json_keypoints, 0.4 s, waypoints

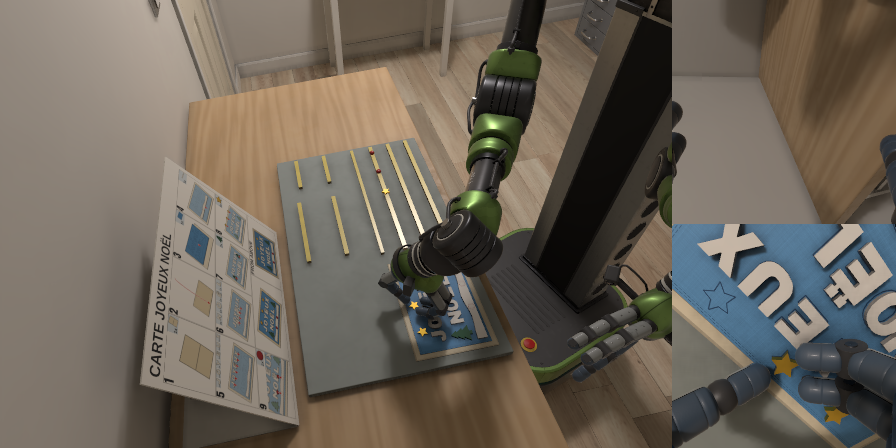R 595 119 21, 0 -1 -100, -56 83 -1, 15, tips 0 -17 130, 12 15 131, -12 15 131. L 492 371 144, 94 -5 -34, -34 2 -94, 126, tips 0 75 145, 12 -74 147, -12 -74 147. Base. Camera 869 469 776, -25 -61 -76, -88 47 -9
{"right": {"points": [594.1, 119.9, 141.1, 604.6, 104.6, 21.2, 584.8, 133.6, 20.9], "thumb": [0.0, -16.8, 130.1], "index": [11.5, 15.3, 130.9], "middle": [-11.5, 15.4, 131.0]}, "left": {"points": [379.5, 376.6, 184.7, 467.0, 371.8, 74.9, 517.1, 369.6, 212.2], "thumb": [0.0, 75.1, 145.4], "index": [11.5, -74.1, 146.5], "middle": [-11.5, -74.1, 146.5]}, "base": [0.0, 0.0, 0.000]}

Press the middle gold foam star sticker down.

{"right": {"points": [593.3, 119.0, 146.7, 598.5, 111.4, 25.8, 578.6, 140.5, 28.3], "thumb": [0.0, -16.9, 130.1], "index": [11.5, 16.1, 130.9], "middle": [-11.5, 16.2, 131.0]}, "left": {"points": [379.6, 376.5, 184.7, 467.1, 371.7, 74.9, 517.3, 369.5, 212.1], "thumb": [0.0, 75.0, 145.5]}, "base": [0.1, 0.1, 0.000]}
